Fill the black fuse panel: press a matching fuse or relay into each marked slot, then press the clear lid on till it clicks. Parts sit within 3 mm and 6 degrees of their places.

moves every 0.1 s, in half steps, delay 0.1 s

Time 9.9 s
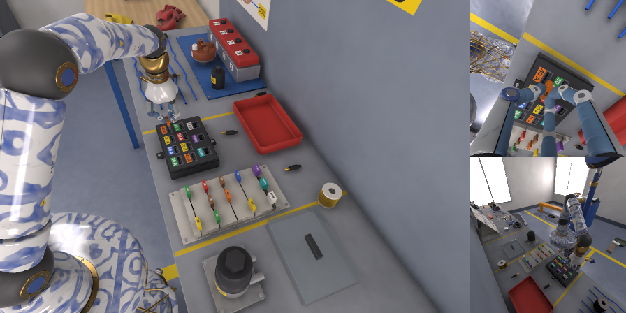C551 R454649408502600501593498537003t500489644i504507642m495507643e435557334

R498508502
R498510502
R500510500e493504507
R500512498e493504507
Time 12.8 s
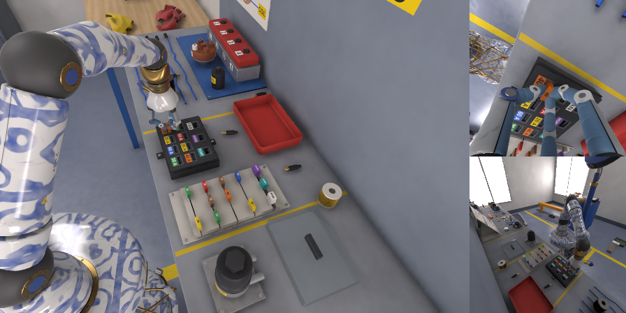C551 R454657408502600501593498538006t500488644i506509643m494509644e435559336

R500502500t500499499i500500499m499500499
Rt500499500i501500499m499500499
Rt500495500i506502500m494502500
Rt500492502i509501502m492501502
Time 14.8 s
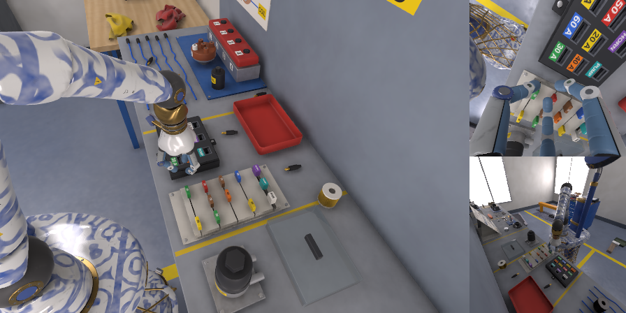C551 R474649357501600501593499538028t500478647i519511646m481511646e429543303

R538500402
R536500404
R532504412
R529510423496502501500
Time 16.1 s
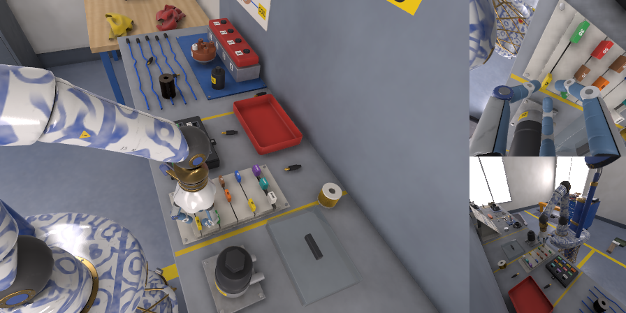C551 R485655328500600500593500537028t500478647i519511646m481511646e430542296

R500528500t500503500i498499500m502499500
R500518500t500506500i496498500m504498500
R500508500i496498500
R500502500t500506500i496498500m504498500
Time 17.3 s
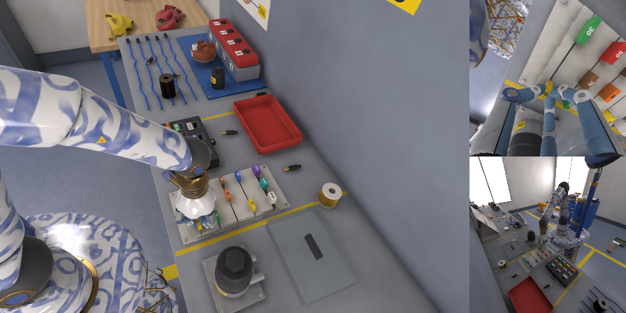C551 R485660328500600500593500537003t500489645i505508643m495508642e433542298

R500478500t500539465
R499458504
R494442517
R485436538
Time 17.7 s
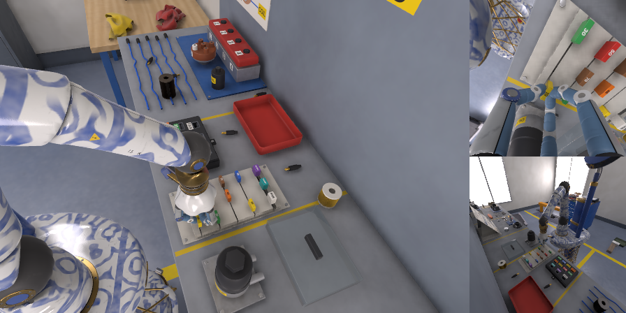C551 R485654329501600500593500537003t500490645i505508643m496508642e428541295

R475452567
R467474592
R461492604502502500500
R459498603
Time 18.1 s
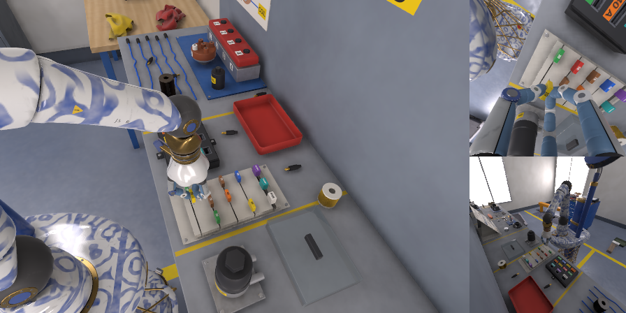C551 R479645345501600499593500537003t500490645i505508643m496508642e427541298

R459500603
R461500604
R461500606
R461500606
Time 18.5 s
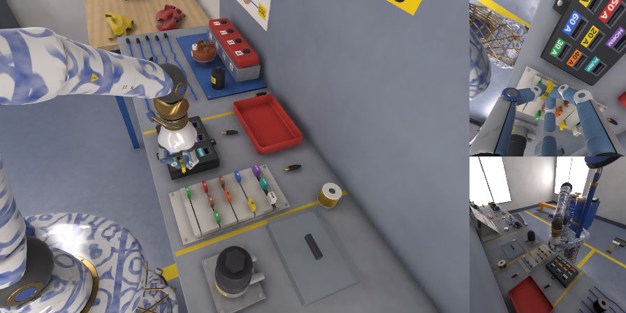C551 R470645367501600500593500536003t500490645i505508643m496508642e431544308

R461502604502500498500
R464504600
R466510588
R474518571
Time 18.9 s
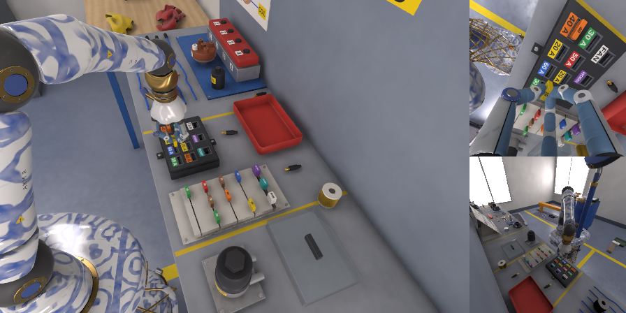C551 R461646389501600500593499536003t500490645i505508643m496508642e435550321

R484526544
R493528521
R499518508
hold
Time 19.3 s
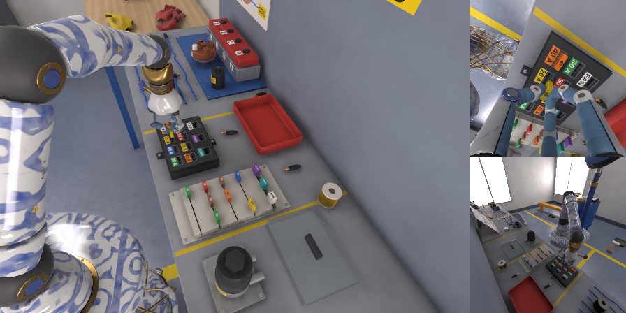C551 R458651397501600500593499536003t500490645i505508643m496508642e436553327

R500500498502500500500
hold
hold
R500500500
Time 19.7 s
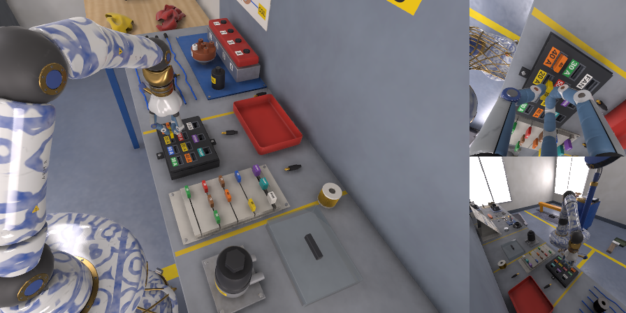C551 R458651398501600501593499536003t500490645i505508643m496508642e436553327

R500502500
R500506502
R500510502
R500510500
R500510500
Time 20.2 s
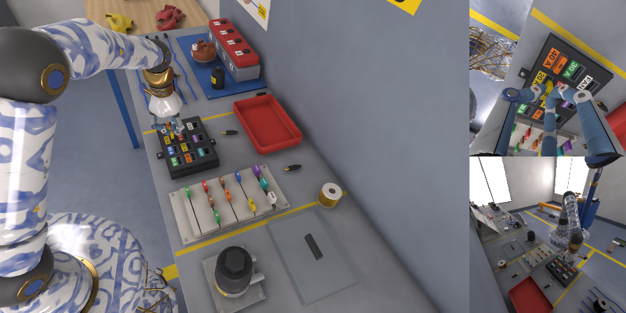C551 R458653398501600501593499536003t500490645i505508643m496508642e436554328

R500512500
R500512500
R500510498
R500514498
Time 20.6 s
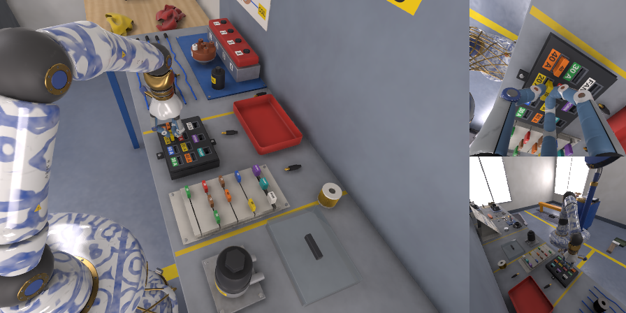C551 R458655398501600501593499536003t500490645i505508643m496508642e436554328

R500516500
R500516500t500539465
R500520500
R500522500
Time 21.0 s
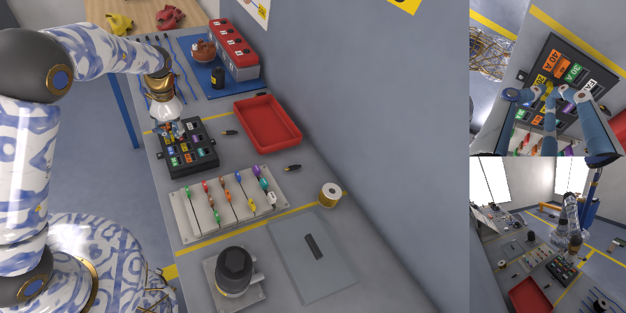C551 R458656398501600501593499536003t500490644i505508643m496508642e437555329

R500526498
R502526500
R500526500m536473451
R502530500
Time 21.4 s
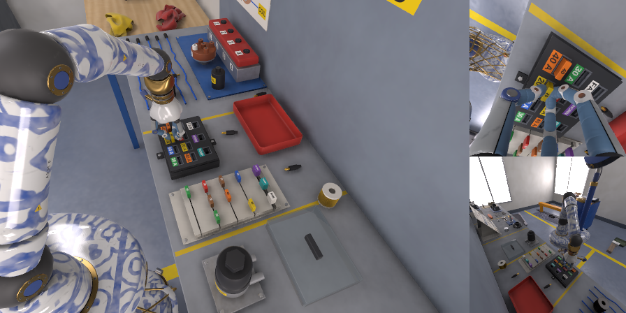C551 R458657398501600501593498536003t500490644i505508642m496508642e437555329

R502502502500500500500t500538466m536473452
hold
Rm536473451
hold
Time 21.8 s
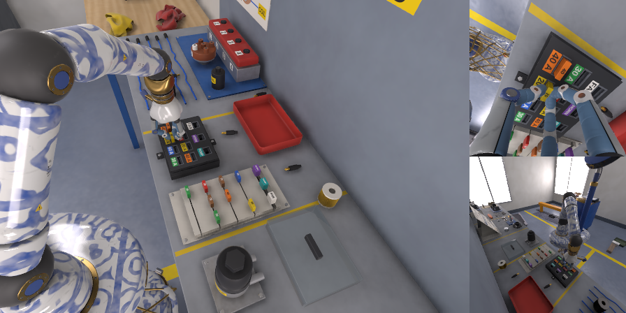C551 R458657398501600502593498536003t500490644i505508643m496508642e437555329

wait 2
R502502500t500537468i464474453m536474454
R502502500498500500500t500520487i478484481m521485482
R502500500t500499500i499500500m501500500
Ri501500500m499500500
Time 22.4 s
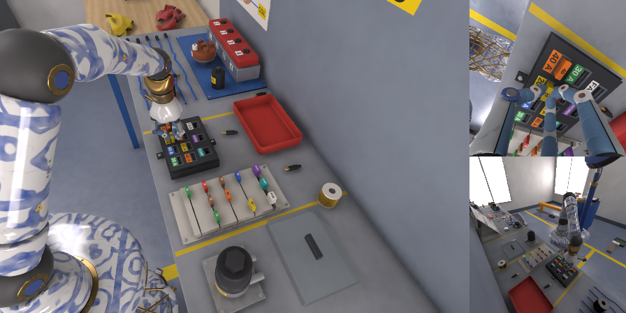C551 R458657398501600501593499536005t500489644i505508643m495508643e437555329

R500502500t500499500i501501500m499501500
Rt500499499i501500499
Rt500498499i501501499m499501499
Rt500494501i507501501m493501501
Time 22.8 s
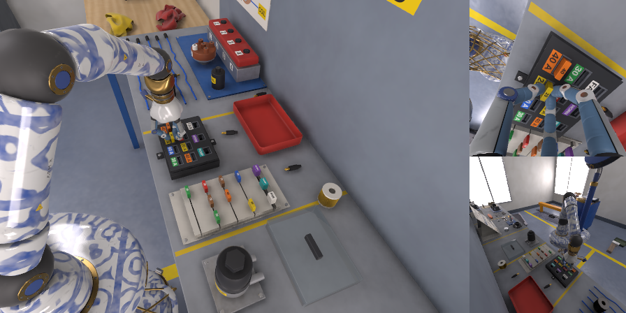C551 R458657398501600501593498536010t500486644i508510643m493510643e437555329

Rt500491502i508501502m491502502
R500496500t500494502i508501503m491501503
R500486500t500496502i506501502m494500503
R502472498m496500502
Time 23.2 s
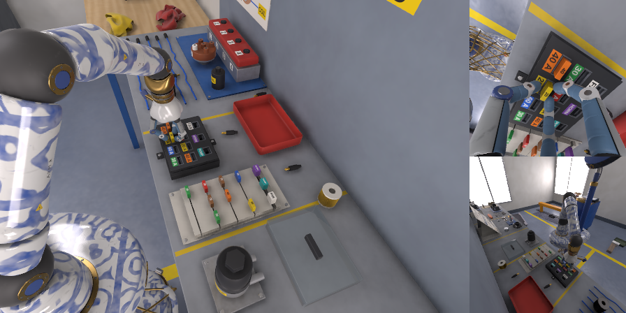C551 R458656398501600501593499536025t500478646i516511646m484511646e437555329

R518462488
R536462475
R560474462m499500500
R578488450500500502500i501500500
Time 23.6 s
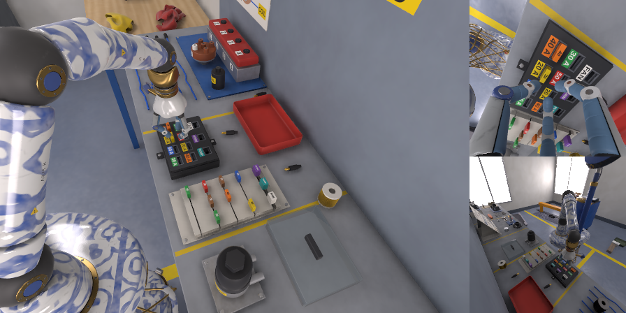C551 R466649393502600501593498537028t500478647i518511646m482511646e437552324

R586498445m499500500
R587500443
R587500443498498500500
R587500443
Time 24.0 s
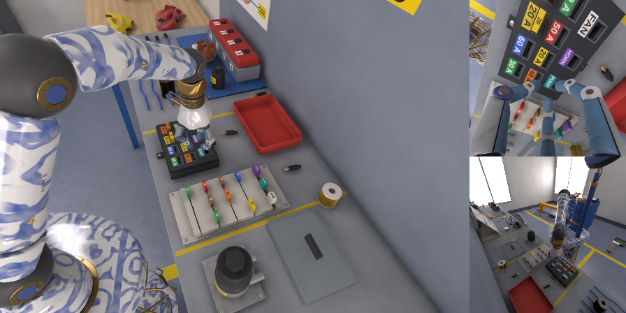C551 R484649381500600501593499537028t500478647i519511646m481511646e444552319

R586502445
R584502445
R578504450
R569508457500500500500
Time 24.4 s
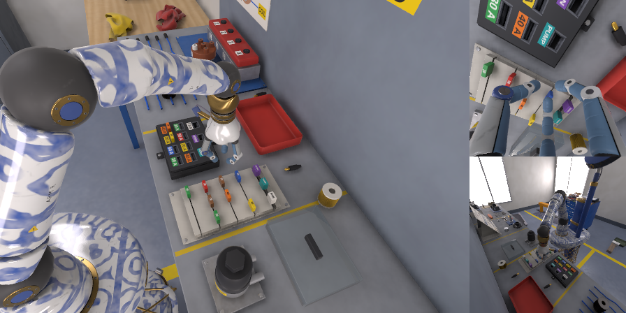C551 R503649370500600501593500537029t500478647i519511646m481511646e451554316

R551516467
R533518478
R516512490498500500500
hold
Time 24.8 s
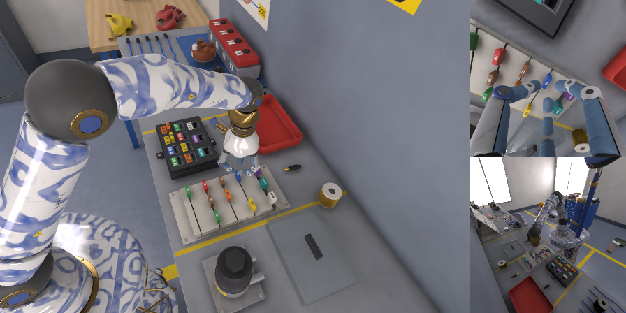C551 R511652365500600500593500537029t500478647i519511646m481511646e455556315

hold
hold
R498516502
R498530502
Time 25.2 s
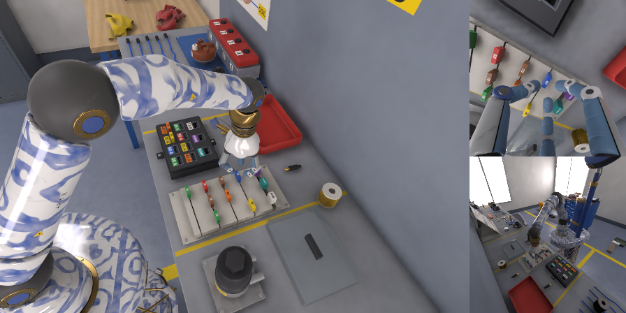C551 R511653365500600500593500537029t500478647i519511646m481511646e455556315

R498532502
R500528500502502498500t500503500i499499500m502499500
R500518500t500506500i497498500m504498500
R500508500500500500500
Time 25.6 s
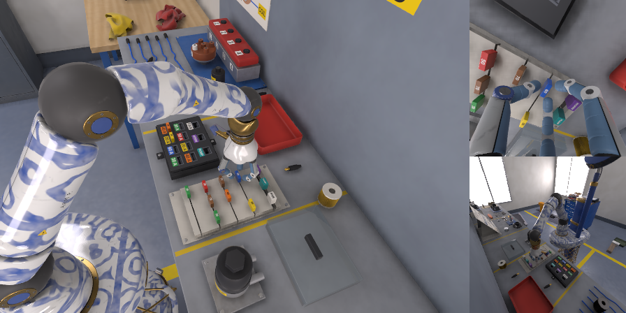C551 R510660365500600501593499537025t500480647i518511646m482510647e457558317

Rt500506500i497498500m504497500
Rt500506500i497498500m504497500
Rt500506500i497498500m504497500
Rt500501499i496498500m502499500
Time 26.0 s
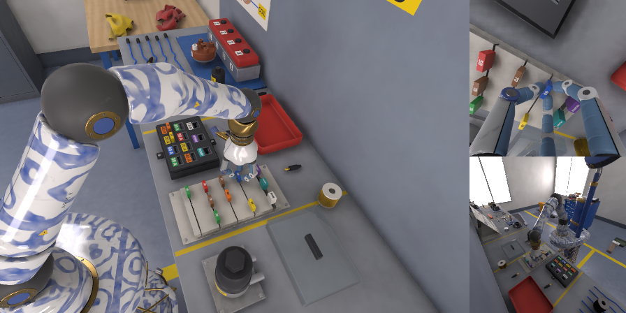C551 R510660365500600500593500537016t500486648i515509647m486508647e457558317

Rt500518490i479488487m521488486
Rt500534475i463478465m538478463
Rt500543461i459474447m542473444
R500500500t500542461i463475451m537474449
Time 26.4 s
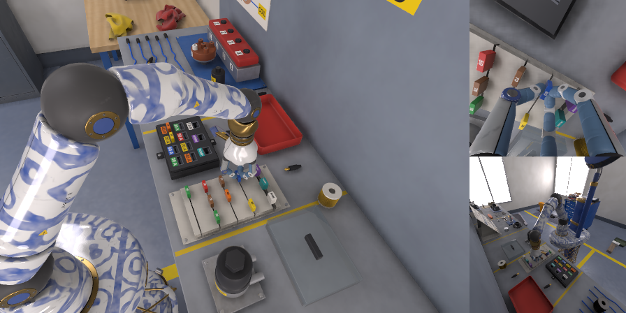C551 R510660365500600500593500537003t500489646i505507642m496507643e457558317

R500498500t500541463m537474449
R500482500
R498462500i464474452
R487446504
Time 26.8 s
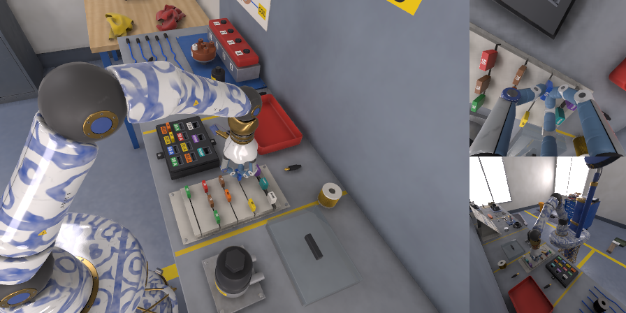C551 R510656365500600500593500537003t500490645i505508642m496508643e456557316

R474438513
R450450523
R427468532500500500500
R416484539
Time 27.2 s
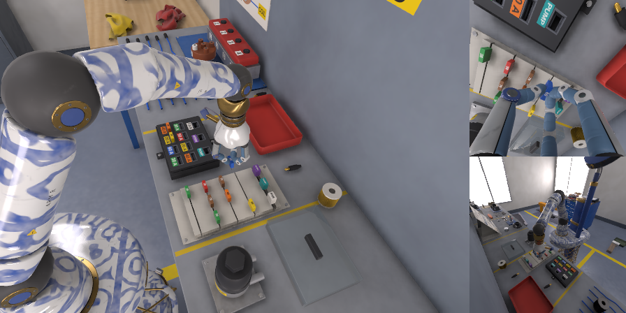C551 R500646370501600501593499537003t500489645i505508642m496508643e448552314

R414494541500500500500
R414500541
R412500540500500500500
R412500540
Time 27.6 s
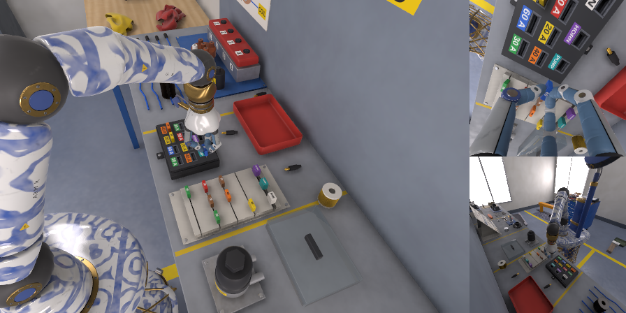C551 R481645379501600500593499537003t500490645i505508642m496508643e440549316

R416502539
R427510534502500500500
R442520528
R466526515
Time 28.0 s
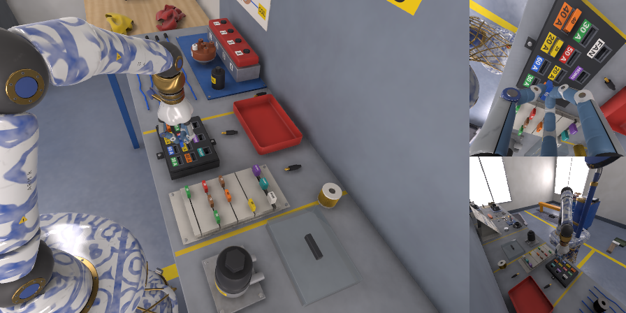C551 R465648386502600501593498537003t500490645i505508642m496508643e435549318

R485526508500500500500
R494516503
hold
hold
